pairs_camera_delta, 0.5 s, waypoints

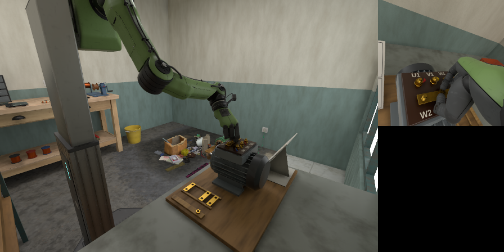R 174 63 686, 18 95 24, 13 22 -97, 2, tips 17 34 105, 19 58 108, 6 45 63, -10 43 56. Base. Camera 469, -1 -95 -32

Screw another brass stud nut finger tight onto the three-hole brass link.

position x=+1 y=-1 z=+0 rotation rx=+0.6 ry=+26.8 rz=+0.1 grip=-2 thumb thumb_x=+1 thumb_y=+3 thumb_z=-1 index index_x=+1 index_y=-5 index_z=-2 middle middle_x=+0 middle_y=+0 middle_z=+0 ring ring_x=+0 ring_y=+0 ring_z=+0 | base forward=+0 left=+0 turn_left=+0.0
